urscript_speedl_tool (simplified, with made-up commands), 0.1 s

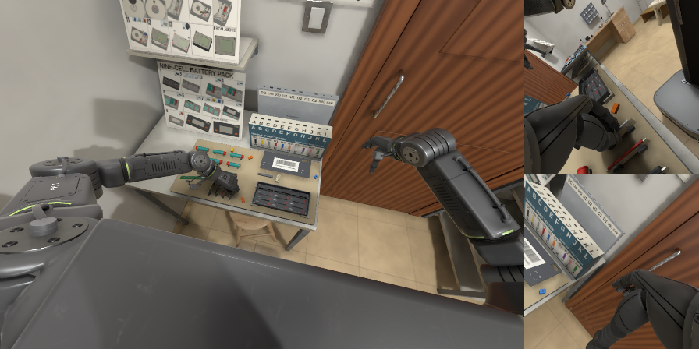R 356 481 341, 0 100 0, 7 0 100, 81, tips 13 -10 103, 18 89 104, 3 89 105, -11 90 102, -24 88 86. L -129 663 298, 0 100 1, -97 0 24, 0, tips 13 -34 104, 20 -44 105, 6 -44 105, -8 -33 50, -18 -34 45. Base. Head 12 60. Camera 695, 0 87 50, 100 0 0

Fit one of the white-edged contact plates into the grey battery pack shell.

right: speedl(in_tool([0.000, 0.000, 0.000, 0.00, 0.00, 0.00]), a=5)
right: rq_move(0)
right: set_thumb([0.000, 0.000, 0.000])
right: set_index([0.000, 0.000, 0.000])
right: set_middle([0.000, 0.000, 0.000])
right: set_ring([0.000, 0.000, 0.000])
right: set_little([0.000, 0.000, 0.000])
left: speedl(in_tool([-0.013, -0.193, -0.070, 0.00, 0.00, 0.00]), a=5)
left: rq_move(255)
left: set_thumb([0.000, 0.000, 0.000])
left: set_index([0.000, 0.000, 0.000])
left: set_middle([0.000, 0.000, 0.000])
left: set_ring([0.000, 0.000, 0.000])
left: set_little([0.000, 0.000, 0.000])
set_base([0.000, 0.000, 0.00])
set_head([0.00, 0.00])
